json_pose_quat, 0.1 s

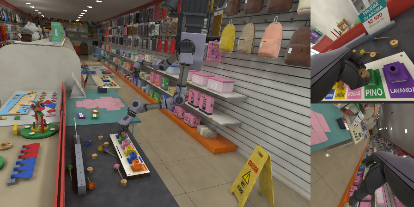R 542 -698 329, -35 -46 -82, 62 -77 16, 96, tips 15 -12 123, 26 105 124, 5 106 125, -16 106 122, -40 102 103. L 422 324 97, -1 0 -100, -65 -76 1, 25, tips 16 -25 124, 22 -64 125, 5 -66 125, -12 -43 56, -28 -40 51. Base. Camera 52 1654 745, 11 -95 -28, -99 -14 8
{"right": {"position": [0.542, -0.698, 0.329], "rotation": [0.170, 0.906, 0.295, -0.250], "gripper": 0.096, "thumb": [0.015, -0.012, 0.123], "index": [0.026, 0.105, 0.124], "middle": [0.005, 0.106, 0.125], "ring": [-0.016, 0.106, 0.122], "little": [-0.040, 0.102, 0.103]}, "left": {"position": [0.422, 0.324, 0.097], "rotation": [0.001, 0.938, -0.347, -0.006], "gripper": 0.025, "thumb": [0.016, -0.025, 0.124], "index": [0.022, -0.064, 0.125], "middle": [0.005, -0.066, 0.125], "ring": [-0.012, -0.043, 0.056], "little": [-0.028, -0.040, 0.051]}, "base": [0.000, 0.000, 0.000]}

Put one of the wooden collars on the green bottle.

{"right": {"rotation": [0.171, 0.906, 0.295, -0.250]}, "left": {"position": [0.419, 0.324, 0.096], "rotation": [0.000, 0.826, -0.563, 0.000], "gripper": 0.010, "thumb": [0.016, -0.037, 0.121], "index": [0.022, -0.060, 0.124], "middle": [0.005, -0.058, 0.122], "little": [-0.027, -0.040, 0.051]}}
